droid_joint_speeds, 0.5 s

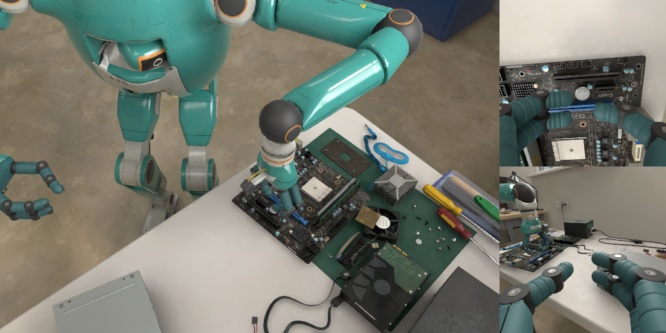R joints 57 59 -25 111 -56 34 -148, 528 -45 181, 23 97 -9, 97 -23 0, 20, tips 0 -19 146, 12 18 146, -12 18 147. L joints 55 93 -28 124 -91 85 -87, 412 341 46, 1 0 -100, -72 -69 -1, 20, tips 0 19 129, 12 -17 131, -12 -18 131. Torso joints 353. Camera 930 336 835, -61 -5 -79, -9 100 0

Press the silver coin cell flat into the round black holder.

[0.00, 0.00, 0.00, 0.00, 0.00, 0.00, 0.00, 0.84, 0.000, 0.000, 0.000, 0.000, 0.000, 0.000, 0.000, 0.000, 0.000, 0.00, 0.00, 0.00, 0.00, 0.00, 0.00, 0.00, 0.11, 0.000, 0.103, 0.033, 0.000, -0.101, 0.033, 0.000, -0.099, 0.034, 0.000]
